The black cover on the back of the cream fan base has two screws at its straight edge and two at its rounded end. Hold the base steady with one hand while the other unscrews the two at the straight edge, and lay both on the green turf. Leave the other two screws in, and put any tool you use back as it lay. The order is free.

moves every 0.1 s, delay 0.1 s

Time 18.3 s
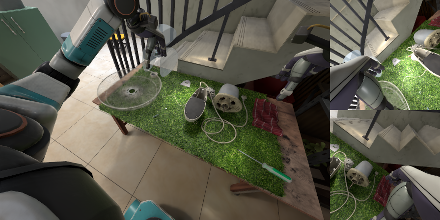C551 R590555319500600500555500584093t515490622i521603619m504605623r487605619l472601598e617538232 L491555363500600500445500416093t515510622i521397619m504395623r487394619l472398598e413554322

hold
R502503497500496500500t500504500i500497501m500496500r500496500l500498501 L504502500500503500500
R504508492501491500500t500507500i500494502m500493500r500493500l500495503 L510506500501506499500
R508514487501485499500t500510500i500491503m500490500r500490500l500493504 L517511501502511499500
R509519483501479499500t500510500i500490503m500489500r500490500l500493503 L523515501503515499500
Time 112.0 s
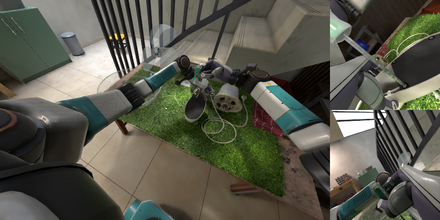C551 R536568360403524495489476596015t516530622i521561623m504560622r487559619l473559608e589561260 L552613371523597508411518542071t515494622i522404621m503412623r487414619l472412605e464574324

R501501495502520503500 L500500500
R501501495502519503500
R499501496502518503500
R499501496502517503500
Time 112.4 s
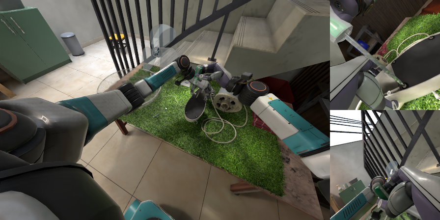C551 R536568359406519527521473594015t515530622i521561623m504560622r487559619l473559608e597569246 L552613371524597508411518542071t515494622i522404621m503412623r487414619l472412605e464574324

R499501496502518503500
R499501496502518503500
R499501496502519503500
R499501496502521503500
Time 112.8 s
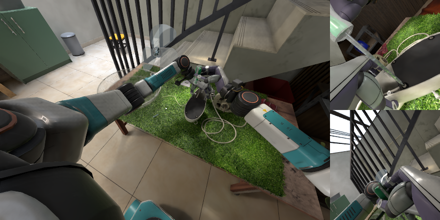C551 R536568359416514552547473584015t515530622i521561623m504560622r487559619l473559608e599571240 L552613371524597508411518542071t515494622i522404621m503412623r487414619l472412605e464575324

R498501496502523503500e494510497
R497501496503524503500e487515501
R496501496503525504500e478523504
R496501496503527504500e470527506
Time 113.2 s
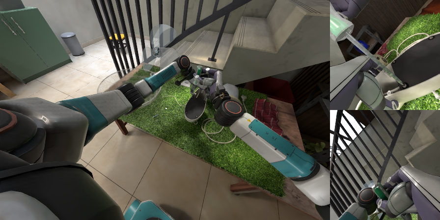C551 R536568359438508578574474561015t515530622i521561623m504560622r487559619l473559608e594577240 L552613371524597508411518542071t515494622i522404621m503412623r487414619l472412605e464575324

R497501496502528504500e463528510
R496501497502528504500e457526513
R495501498503528504500e452522516
R496501498503529504500e449517518
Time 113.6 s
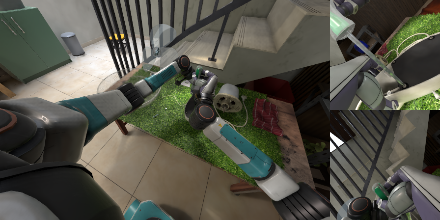C551 R536568358475502597594477525015t515530622i521561623m504560622r487559619l473559608e576588246 L552613371523597508411518542071t515494622i522404621m503412623r487414619l472412605e464575324

R496501498503527504500e450511519
R496501499502524504500e459501521 Li499505501m501507500r501501500
R497501500502520503500e471492523
R497501500501516502500e480489520
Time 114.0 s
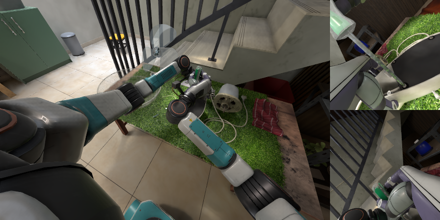C551 R536568358510499600598483490015t515530622i521561623m504560622r487559619l473559608e560589254 L552613371524597508411518542071t515494622i521404621m503411623r487414619l472412605e465575324

R499501500501509501500
hold
hold
hold
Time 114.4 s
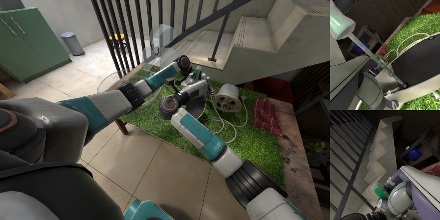C551 R536568357518498598597484482015t515530622i521561623m504560622r487559619l473559608e557587257 L552613371524597508411518542071t515494622i521404621m504412623r488414619l472412605e464575324

R500501500
L500500500
R500503501e502497503
R501505501499499500500e508495503
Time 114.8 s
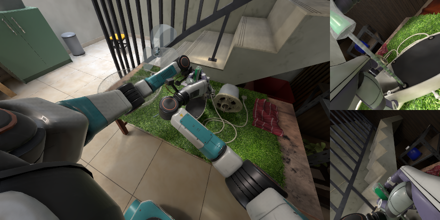C551 R536568358518497598597484482015t515531622i521561623m504560622r487560619l473559608e557587258 L552613371524597508411518542071t515494622i521404621m504411623r488413619l472412605e465574324

R503505501498492499500e520497497 L500500500
R505504502498484497500e531500487
R506504502497477496500e544498480
R505504502497471495500e553491477
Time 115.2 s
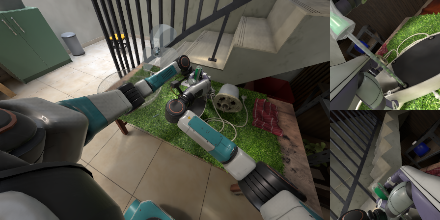C551 R537568358497499600598481503015t516531621i521561623m504560622r487559619l473559608e569585254 L552613371524597508411518542071t515494622i521404621m504412623r488413619l472412605e465575324

R504504502497467495500e553489472
R504504503496465494500e544494468
R504504503496466494500e534497469
R504504503496466495500e527495475
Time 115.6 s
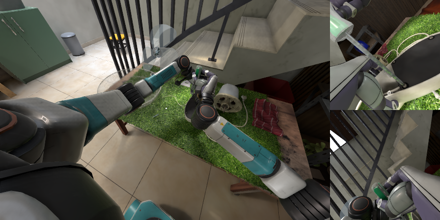C551 R536568359451505587584475549015t516531622i521561623m504560622r487559619l473559608e588582242 L552613371524597508411518542071t515494622i521404621m504412623r488413619l472412605e464575324

R504503503497467495500e524488485
R504503502498469495500e523480495
R503504502497472495500
R502504503497474495500
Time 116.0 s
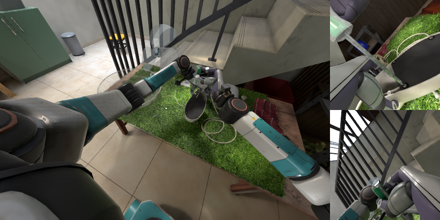C551 R536568359419513557552472581015t516531622i521561623m504560622r487559619l473559608e597574240 L552613371524597508411518542071t515494622i521404621m504412623r488413619l472412605e464575324

R501504503498475496500 Lt500485499
R501504503498477496500
R501505502497477496500
R501505503497477496500t497527488m500497499
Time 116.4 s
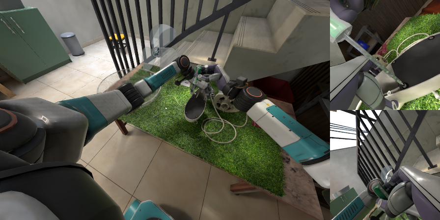C551 R536568360406518530525473593015t516531622i521561623m504560622r487559619l473559608e598569244 L552613371524597508411518542071t515494622i521404621m503412623r488413619l472412605e464575324

R500505503498476496500 L501500500
R498505503498476495500 L500500500
R498505503498478495500
R499505502498481496500
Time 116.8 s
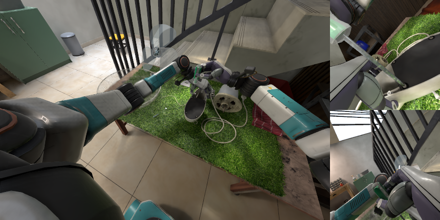C551 R536568360403523497491475596015t516531622i521561623m504560622r487559619l473559608e592561257 L552613371524597508411518542071t515494622i521404621m503412623r488413619l472412605e464575324

R500503499499488498500
R500501498500496499500
R501501497501505500500 L501500500
R501502497501512501500
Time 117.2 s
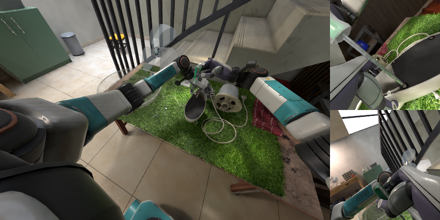C551 R535568360404525485479477595015t515531622i521561623m504560622r487559619l473559608e586556265 L552613371524597508411518542071t515494622i521404621m503412623r488413619l472412605e464575324

R502502496501516503500
R501502495502519503500
R500502495502520503500
R501502495502519503500
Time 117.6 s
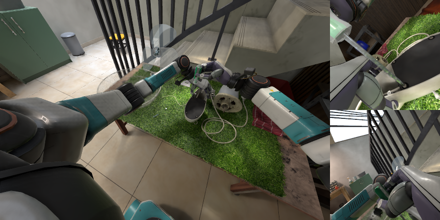C551 R536568360403521514508474596015t515531621i521561623m504561623r487559619l473559608e596563251 L552613371524597508411518542071t515494622i521404621m504412623r488413619l472412605e464575324

R500502496502518503500
R500501496502518503500 L500500500
R499501496502518502500
R499501496502518502500 Lt502485499
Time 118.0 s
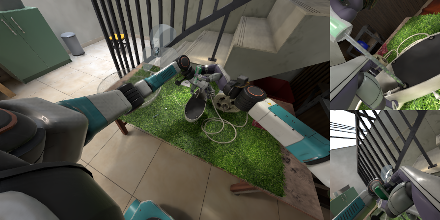C551 R536568359410517540535473590015t515531621i521561623m504561623r487560619l473559608e599568243 L552613371524597508411518542071t515494622i521404621m504412623r488413619l472412605e464575324

R499501496502519503500
R499501496503521503500e492519491
R498501496503523503500e487521494
R497501496503524504500e480525497
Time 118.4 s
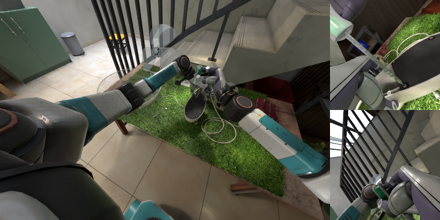C551 R536568359423512562558473577015t515531621i521561623m504561623r487560619l473559608e598573239 L552613371524597508411518542071t515494622i521404621m504412623r488414619l472412605e464575324

R496501496503525504500e472529500
R496501497503527504500e465530504
R497501497503528504500e459529507 L500500500
R497501496503528504500 L500500500
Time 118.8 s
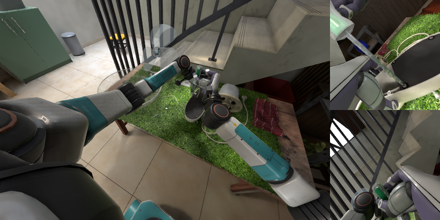C551 R536568358456505589586476544015t515531621i521561623m504561623r487560619l473559608e583587241 L552613371524597508411518542071t515494622i521404621m504412623r488413619l472412605e465574324

R497501497503529504500
R496501498502529504500e449515517
R496501499502527504500t500527488e456505521
R497502499502524503500e466495525
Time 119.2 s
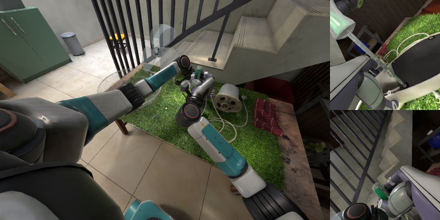C551 R536568358495500600598481505015t515531621i521561623m504561623r487560619l473559608e563593248 L552613371524597508411518542071t515494622i521404621m504412623r488413619l472412605e465574324

R496502500502520502500e476489524
R497501500502516502500e482488521
R499501500501509501500
R500501500
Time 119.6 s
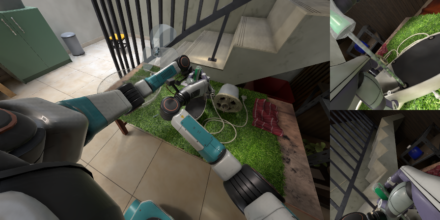C551 R536568357517498598597484483015t515531621i521561623m504561623r487560619l473559608e555589256 L552613371524597508411518542071t515494622i521404621m504412623r488413619l472412605e464575324

hold
hold
R500503501e503497502
R501505501499499499500e508495503
R503505501498492498500e522494498
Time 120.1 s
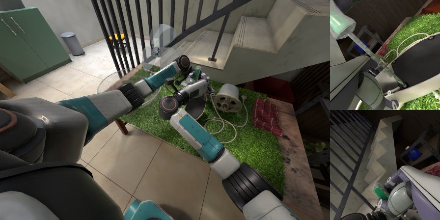C551 R536568358517498598597484483015t515531621i521561623m504561623r487560619l473559608e556588257 L552613371524597508411518542071t515494622i521404621m504412623r488413619l472412605e464575324

R504504501498484498500e532500488
R506504502497476496500
R505503502497471495500
R506504502497468495500e552490473 L501500499
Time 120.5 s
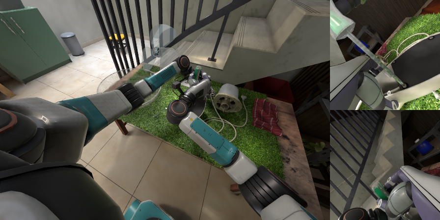C551 R536568358491500600597480509015t516531621i521561623m504560623r487560619l473559608e573587250 L552613371524597508411518542071t515494622i521404621m503412623r488413619l472412605e464575324

R504504503496466494500e544493470 L500500500
R504503503496465494500e539490473
R504503503497466494500e539479482
R504503503497468495500e535472491
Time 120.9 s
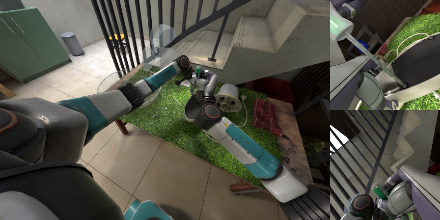C551 R536568359445506584580474554015t516531621i521561623m504560622r487559619l473559608e591581240 L552613372524597508411518542071t515494622i521404621m503412623r488413619l472412605e464575324

R503503503497469495500e526474497
R503503502497471495500
R503504502497473495500
R502504502497475496500
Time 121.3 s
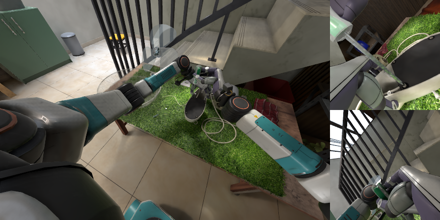C551 R536568359416513553548472583015t516531622i521561623m504560622r487559619l473559608e598572241 L552613371524597508411518542071t515494622i521404621m504412623r488413619l472412605e464575324

R502504503498477496500
R501505503498478496500 Lt501485499i501505501m500507499r499502500
R501505503498477496500
R500505503498476496500
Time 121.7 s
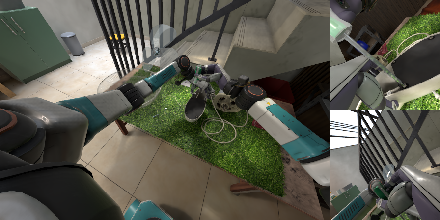C551 R536568360404519522516473595015t516531622i521561623m504560622r487559619l473559608e595567249 L552613371524597508411518542071t515494622i521405621m503412623r487414619l472412605e464575324

R500505503498476495500 Lr500500501
R499505502498478495500
R499505501498481496500
R499503499499488498500
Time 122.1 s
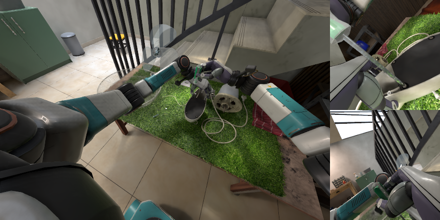C551 R536568360403524493487475596015t516531622i521561623m504560622r487559619l473559608e589560260 L552613371524597508411518542071t515494622i521405621m503412623r487413620l472412605e464575324

R500501498499496499500 Lr501499499
R501501497500505500500
R501501497501512501500
R501501496502516502500 Lr500502500
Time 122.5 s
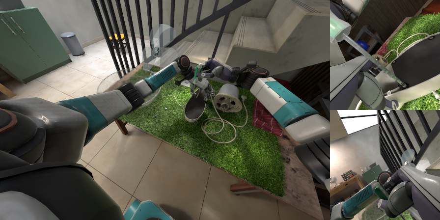C551 R536568360404525487481477595015t515531621i521561623m504560622r487560619l473559608e587558263 L552613371524597508411518542071t515494622i521405621m503412623r487413620l472412605e464575324

R500502496502519503500
R500502495502520503500
R500501495502519503500
R500501496502518503500
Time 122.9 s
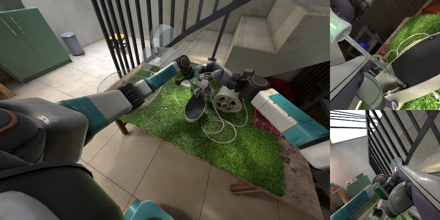C551 R536568359404521517512474596015t515531621i521561623m504560623r487560619l473559608e597566248 L552613371524597508411518542071t515494622i521405621m503412623r487414620l472412605e464575324

R500501496502517503500
R500501496502518503500
R499501496502518503500
R498501496502519503500
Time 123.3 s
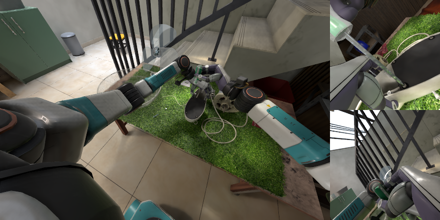C551 R536568359410516539534473590015t515531621i521561623m504560623r487560619l473559608e599569242 L552613371524597508411518542071t515494622i521405621m503412623r487414620l472412605e464575324

R498501496503521502500e498508494
R497501496503523503500
R497501496503524504500
R497501496502525504500e478523504
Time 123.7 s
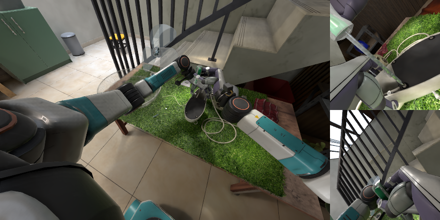C551 R536568359428510569565473571015t515531621i521561623m504560623r487560619l473559608e596575240 L552613371524597508411518542071t515494622i521404621m503412623r487414620l472412605e464575324

R497501496502527504500e471525507
R496501497503528504500e463526510
R496501497503528504500e457526513
R495501497503528504500e453523516
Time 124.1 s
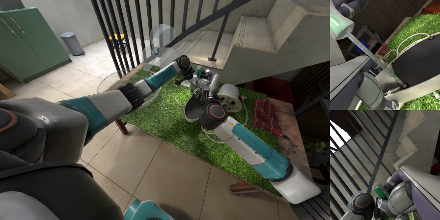C551 R536568358460504592589476540015t515531621i521561623m504560623r487560619l473559608e581586244 L552613371524597508411518542071t515494622i521404621m503412623r487414620l472412605e464575324

R495501498503528504500e450517518
R497501499502527504500e451510519
R498501499502525503500e459501521
R498501500502521503500e471493522
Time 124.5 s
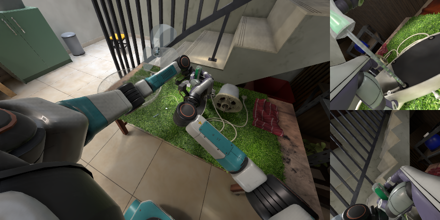C551 R536568358499500600598481501015t515531621i521561623m504560623r487560619l473559608e562590252 L553613371524597508411518542071t515494622i521404621m503411623r487413620l472412605e465574324

R497501500501516502500e480489520
R498501500500509501500
R499501500500503500500
hold
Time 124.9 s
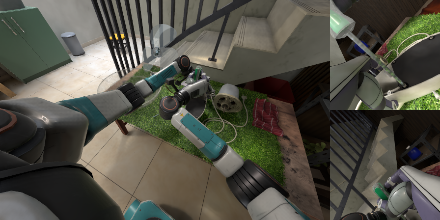C551 R536568357518498598597484482015t515531621i521561623m504560623r487560619l473559608e557587257 L552613371524597508411518542071t515494622i522404621m504412623r487413620l472412605e465575324

R500501500 L499500500
hold
R500501500 L500500500
L499500500t502486499i499505501
Rt501527488r500497499
R500501501
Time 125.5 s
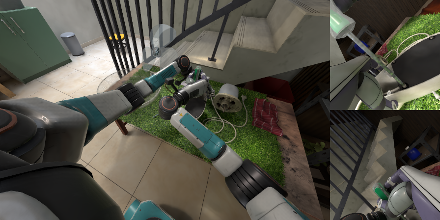C551 R536568357518498598597484482015t515531621i521561623m504560623r487560619l473559608e557587258 L552613371524597508411518542071t515494622i521404621m503411623r487413620l472412605e464575324

L500500500
R501503500e503498502
R502505501e507496502
R503505501499493499500e519496497
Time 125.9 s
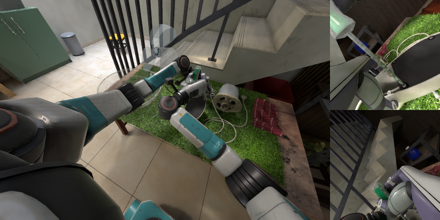C551 R536568357518498598597484482015t515531621i521561623m504560623r487560619l473559608e557587258 L552613371524597508411518542071t515494622i521404621m503411623r487413620l472412605e464575324

R503504501498484497500e531499488
R506504501497477496500e544498480
R506503502497471495500e552492477
R505503503496468495500e553490473
